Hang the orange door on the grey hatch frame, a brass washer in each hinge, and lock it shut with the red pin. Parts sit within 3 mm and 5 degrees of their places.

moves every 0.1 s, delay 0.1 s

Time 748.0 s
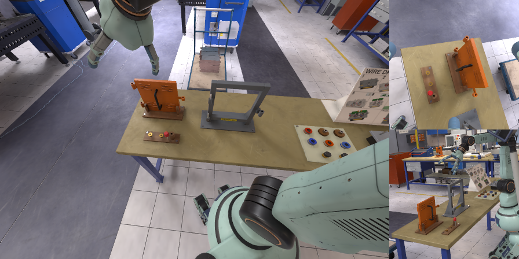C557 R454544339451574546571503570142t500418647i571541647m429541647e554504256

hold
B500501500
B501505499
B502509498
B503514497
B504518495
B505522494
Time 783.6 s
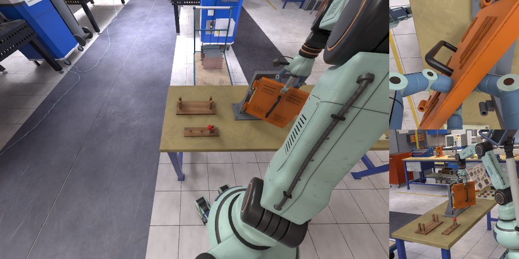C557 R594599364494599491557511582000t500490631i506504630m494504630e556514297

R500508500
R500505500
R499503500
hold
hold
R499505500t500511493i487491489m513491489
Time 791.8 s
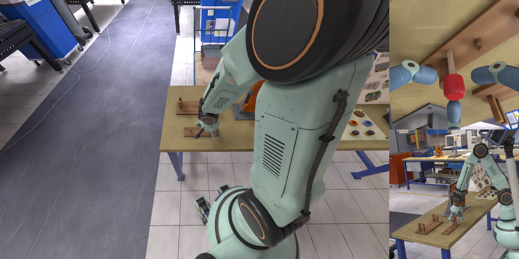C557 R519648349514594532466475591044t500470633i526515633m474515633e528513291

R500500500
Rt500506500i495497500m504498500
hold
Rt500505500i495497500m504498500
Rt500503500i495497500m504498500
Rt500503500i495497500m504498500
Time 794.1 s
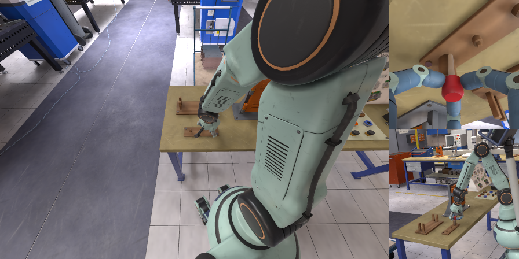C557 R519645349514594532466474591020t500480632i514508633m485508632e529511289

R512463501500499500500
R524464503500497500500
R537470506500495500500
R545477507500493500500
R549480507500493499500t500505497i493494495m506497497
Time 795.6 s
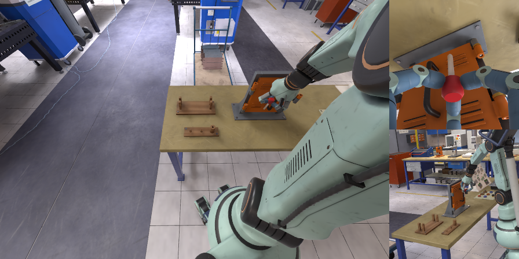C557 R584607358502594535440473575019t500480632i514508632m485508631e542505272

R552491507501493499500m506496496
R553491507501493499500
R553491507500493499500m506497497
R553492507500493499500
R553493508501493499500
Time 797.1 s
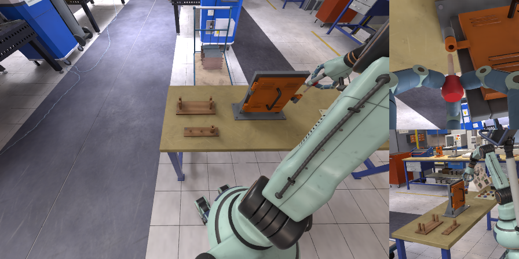C557 R634601378492593535422472556020t500480632i514508633m484508632e576521300

hold
R497504501496500498500
R494508503492500496500
R495510503494500497500
R498511501
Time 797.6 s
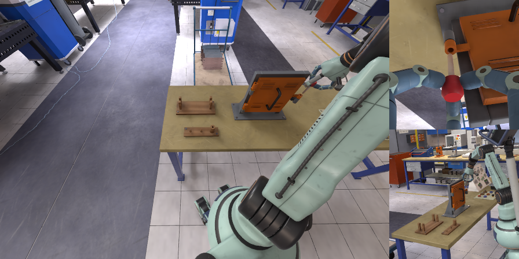C557 R633603379495595531421477558020t500480632i514508633m484508632e575522301

R500511500
R500511500
R500512500
R500513500
R500515500
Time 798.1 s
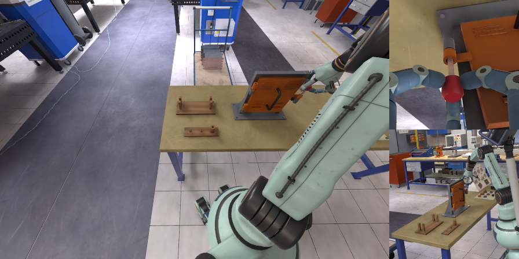C557 R633609379496596529421479558020t500480632i514508633m484508632e576523303

R500517499
R500516499
R500513500
R500508500
R500503500499500500500
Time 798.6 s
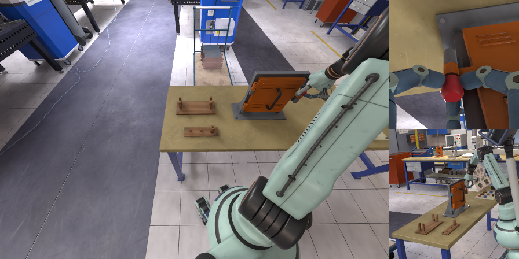C557 R633617379496596529421479558020t500480632i514508633m484508632e577525304

hold
hold
Rt500504498i496496497
R500499499t500501499i499499499m501499500
Rt500499500i501500500m499501500
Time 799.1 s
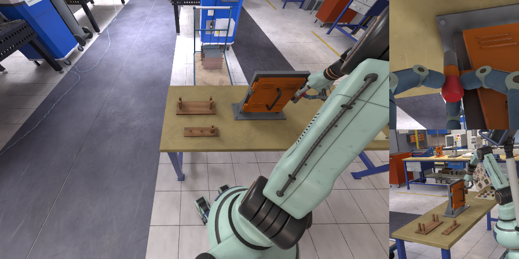C557 R633618379496596528421480558020t500480632i514508633m484508632e577525305

R500499500t500497500i503501500m497502500
R500495500t500495500i504502500m495503500
R500489500t500494500i507504499m495503500
R500484499t500498500i505504500
R501482496t500501500m498502501
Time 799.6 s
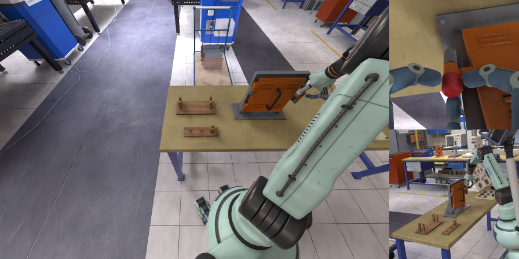C557 R633615379496596528421480558030t500474632i519510633m480511632e577524304

R503484490
R505487483
R506487475
R508484468
R508485467
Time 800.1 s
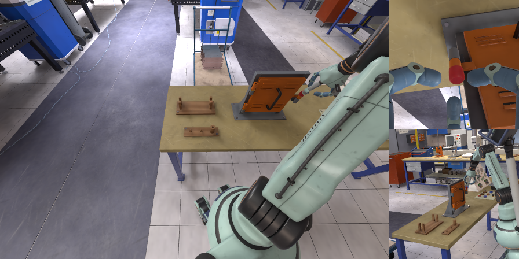C557 R635607371496596528421479558034t500475632i522513633m478512633e575520299

R508487470
R506490478
R504494487
R502497494
hold
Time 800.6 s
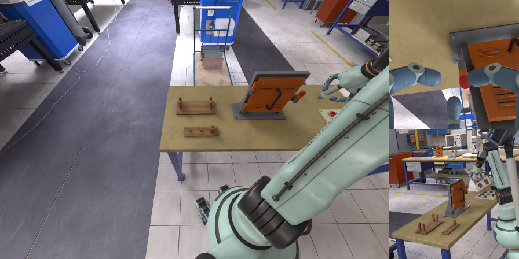C557 R638600358496596529421479558034t500475632i522513633m478512633e573516291

hold
hold
hold
hold
hold
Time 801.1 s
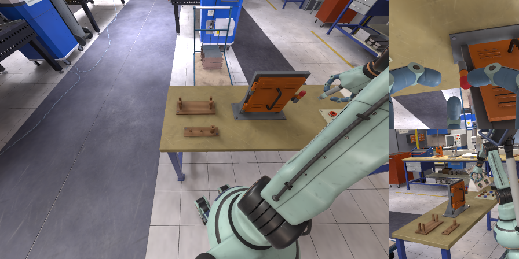C557 R638600357496596528421479558034t500475632i522513633m478512633e573516291

hold
hold
hold
hold
hold
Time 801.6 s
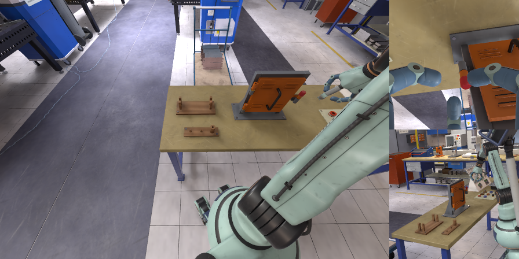C557 R638600357496596528421479558034t500475632i522513633m478512633e573516291

done
